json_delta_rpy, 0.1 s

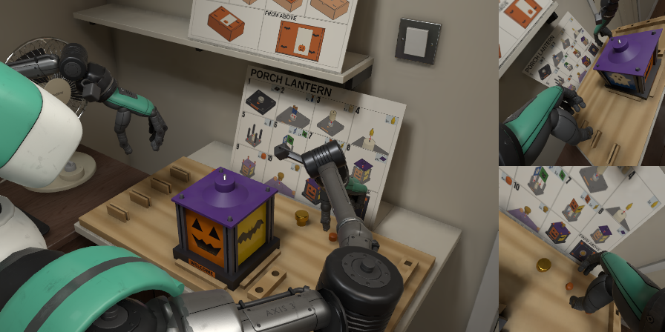R 675 -149 913, -1 0 -100, 100 -1 -1, 52, tips 15 13 124, 24 80 126, 6 80 125, -10 40 66, -22 39 59. L 495 228 1045, 0 1 -100, -84 55 0, 41, tips 15 -19 124, 21 -75 126, 4 -75 125, -13 -75 122, -27 -77 109. Base. Camera -119 -508 1556, 69 51 -52, 59 -81 0

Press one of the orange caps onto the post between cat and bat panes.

{"right": {"position": {"x": 0.2, "y": 0.2, "z": -6.3}, "grip": 0.55}}
